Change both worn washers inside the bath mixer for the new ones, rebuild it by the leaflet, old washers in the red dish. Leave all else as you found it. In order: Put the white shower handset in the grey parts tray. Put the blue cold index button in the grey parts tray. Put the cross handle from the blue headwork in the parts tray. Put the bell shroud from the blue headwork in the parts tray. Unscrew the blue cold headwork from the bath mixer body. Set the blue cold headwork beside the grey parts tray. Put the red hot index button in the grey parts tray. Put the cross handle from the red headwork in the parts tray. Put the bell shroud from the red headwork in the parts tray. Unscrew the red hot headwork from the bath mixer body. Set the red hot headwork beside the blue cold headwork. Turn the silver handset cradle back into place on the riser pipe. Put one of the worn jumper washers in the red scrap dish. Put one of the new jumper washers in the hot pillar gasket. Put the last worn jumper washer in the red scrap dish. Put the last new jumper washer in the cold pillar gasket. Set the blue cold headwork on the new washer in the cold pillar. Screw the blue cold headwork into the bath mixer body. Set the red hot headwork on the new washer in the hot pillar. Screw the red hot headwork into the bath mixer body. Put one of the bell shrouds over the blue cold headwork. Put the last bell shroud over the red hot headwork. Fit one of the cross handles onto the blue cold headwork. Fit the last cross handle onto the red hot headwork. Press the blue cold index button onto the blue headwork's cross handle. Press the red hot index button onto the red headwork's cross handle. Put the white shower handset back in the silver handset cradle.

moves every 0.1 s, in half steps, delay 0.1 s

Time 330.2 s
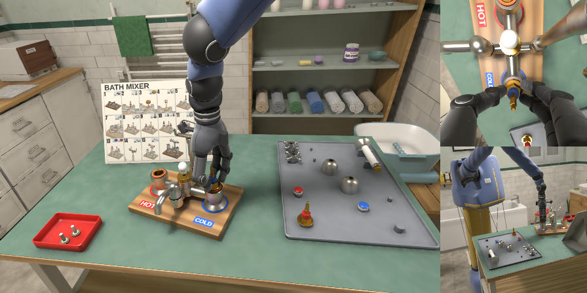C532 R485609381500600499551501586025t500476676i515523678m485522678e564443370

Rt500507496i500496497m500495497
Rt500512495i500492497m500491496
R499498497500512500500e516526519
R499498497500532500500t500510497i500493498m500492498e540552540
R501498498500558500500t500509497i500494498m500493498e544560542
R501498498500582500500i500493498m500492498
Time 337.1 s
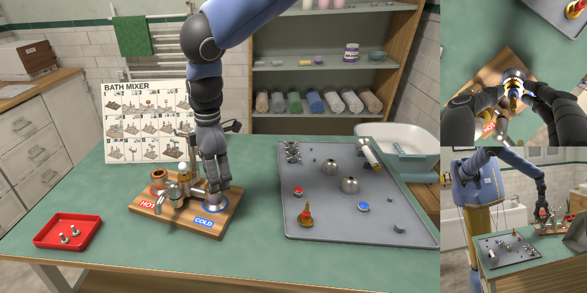C532 R485609381500600499545499411034t500471677i515527678m485527678e577461381

R498496499502400501500
R499498497501400498500e476470481
R499498497501400498500
R498496496500398500500e475470480
R498496496502398501500
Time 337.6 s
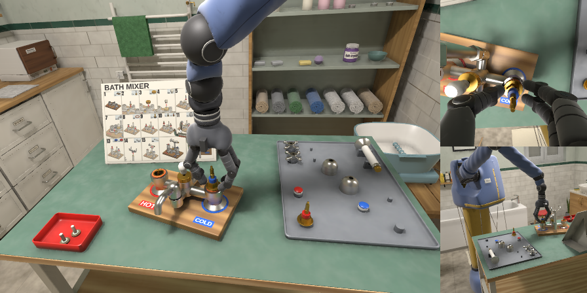C532 R485609381500600500599500484034t500471677i515527678m485527678e570452376

R499496497502398501500e474470477
R499496497500398500500
R498496499500404500500
R498498499500424500500e496502499
R499498497500448500500e516524519
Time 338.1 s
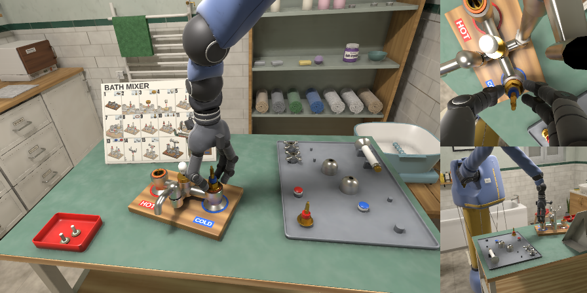C532 R485609381500600499570501571034t500471677i515527678m485527678e563443369

R501498498500472500500e518524520
hold
hold
hold
hold
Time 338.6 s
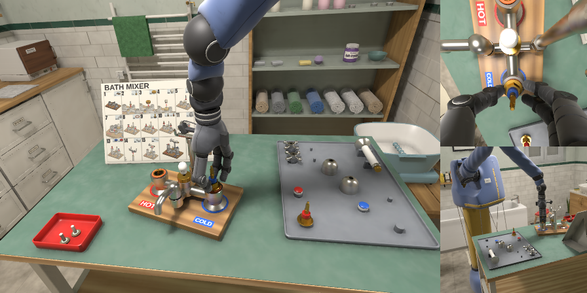C532 R485609381500600499550501587034t500471677i515527678m485527678e566445371

Rt500505500i500496500m500496500
Rt500512500i500488500m500488500
hold
Rt500505498i500497499m500497499
Rt500511494i500494496m500495496
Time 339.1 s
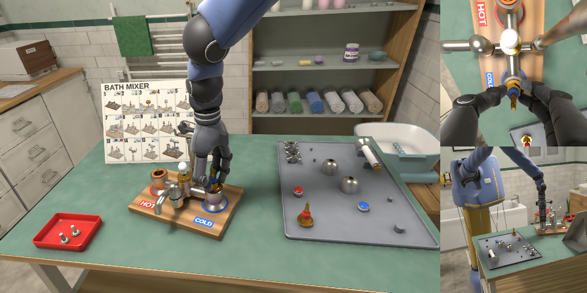C532 R485609381500600499550501586021t500477678i515520679m485520679e566445371

Rt500519491i500488494m500488494
R500498500500504500500t500520491i500486494m500487494
R499496497500518500500t500521491i500484494m500484494e523534523
R499496497500538500500e549566546
R501498498500566500500t500521491e552574548
